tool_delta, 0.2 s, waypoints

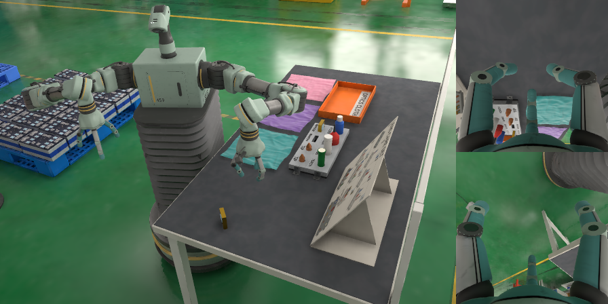R -562 824 1265, 0 100 0, 99 0 -17, 142, tips 0 -82 147, 71 41 147, -71 41 147. L 6 870 1092, 0 100 0, -100 0 -6, 56, tips 0 36 147, 31 -18 147, -31 -18 147. Base. Camera 990, -5 58 81, 100 9 0

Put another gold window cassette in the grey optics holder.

R500500500 L550547501501501492499t500500500i500500500m499500500 B500500500
